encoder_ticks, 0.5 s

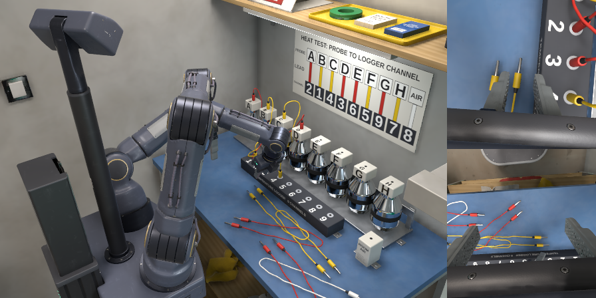R joints -49 20 5 94 -14 82 57, 307 32 346, 0 0 -100, 0 100 0, 110. L joints -6 71 32 63 -71 91 -39, 577 90 94, 1 45 -89, 100 -1 0, 31. Torso joints 512. Base. Camera -215 -931 1030, 44 72 -54, 83 -55 -5
1494,2278,2103,3118,1893,2987,2699,110,1980,2851,2415,2762,1238,3078,1601,31,512,0,0,2048

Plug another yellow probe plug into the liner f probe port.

1494,2278,2103,3117,1893,2987,2699,110,1948,2903,2364,2789,1171,3050,1591,31,511,0,0,2048
